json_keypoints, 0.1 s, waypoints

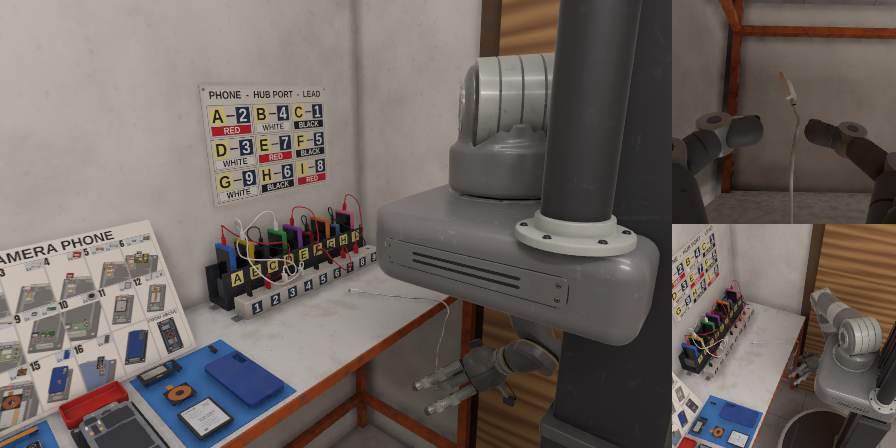R 313 -324 571, 79 -1 -61, 4 100 2, 33, tips 0 -29 158, 30 125 156, 0 27 160, -30 125 157. Base. Camera -153 535 1267, 68 -68 -27, -72 -70 -4
{"arm": {"points": [217.8, -322.2, 644.2, 311.6, -350.6, 570.0, 313.5, -297.4, 571.1], "thumb": [0.0, -29.3, 158.2], "index": [30.3, 125.1, 156.3], "middle": [0.0, 27.3, 160.5], "ring": [-30.3, 124.7, 156.7]}, "base": [0.0, 0.0, 0.000]}

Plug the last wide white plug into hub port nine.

{"arm": {"points": [213.7, -322.3, 644.1, 307.6, -349.0, 569.9, 309.3, -299.1, 571.0], "thumb": [0.0, -26.3, 158.2], "index": [30.3, 125.3, 156.2], "middle": [0.0, 24.3, 160.5], "ring": [-30.3, 125.6, 155.9]}, "base": [-0.4, -0.1, 0.000]}
